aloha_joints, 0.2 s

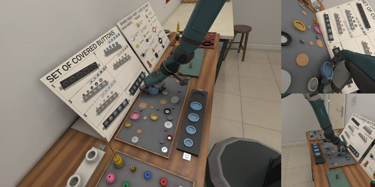R joints -26 59 101 -21 -25, 590 262 10, 21 -18 -96, 69 72 2, 30, tips 16 16 108, 16 77 109, 6 44 67. Torso joints 725. Camera 253 643 474, 55 -49 -68, -74 -67 -12
[-0.460, 1.028, 1.763, -0.361, -0.438, 0.31, 0.016, 0.016, 0.108, 0.016, 0.077, 0.109, 0.006, 0.044, 0.067, 0.725]

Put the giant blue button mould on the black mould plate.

[-0.460, 0.993, 1.786, -0.348, -0.438, 0.28, 0.016, 0.018, 0.108, 0.016, 0.076, 0.108, 0.006, 0.044, 0.067, 0.725]
